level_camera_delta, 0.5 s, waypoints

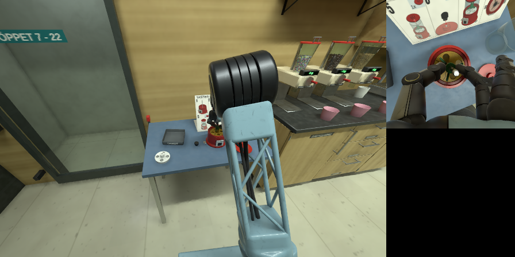R 174 550 814, 14 89 43, 98 -5 -20, 20, tips 0 -23 175, 30 108 170, 0 20 177, -30 108 170. Base. Head -6 35. Camera 703, 0 58 81, 100 0 0

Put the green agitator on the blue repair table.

R500475500500500500485t500509497i500494503m500482494r500494503 B500500500
